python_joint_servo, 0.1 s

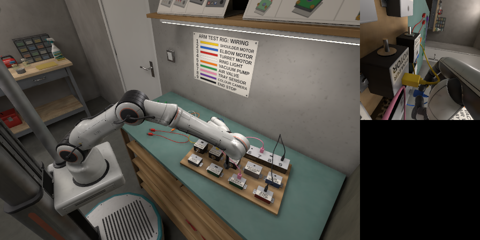R joints 36 51 71 29 111 132, 726 -173 80, 76 42 -50, -45 89 7, 1, tips 24 51 154, 26 81 155, 9 64 89, -14 60 80, -31 60 72. Torso joints 504. Base. Camera 190 -719 731, 38 70 -60, 85 -52 -7
arm.servo_j([0.631, 0.888, 1.240, 0.499, 1.929, 2.296])
arm.gripper.move(0.001)
arm.move_thumb(0.024, 0.051, 0.154)
arm.move_index(0.026, 0.081, 0.155)
arm.move_middle(0.009, 0.064, 0.089)
arm.move_ring(-0.014, 0.060, 0.080)
arm.move_little(-0.031, 0.060, 0.072)
torso.move(0.504)
base.move(0.000, 0.000, 0.000)

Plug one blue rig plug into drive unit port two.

arm.servo_j([0.632, 0.880, 1.242, 0.497, 1.933, 2.298])
arm.move_thumb(0.028, 0.071, 0.144)
arm.move_index(0.030, 0.063, 0.145)
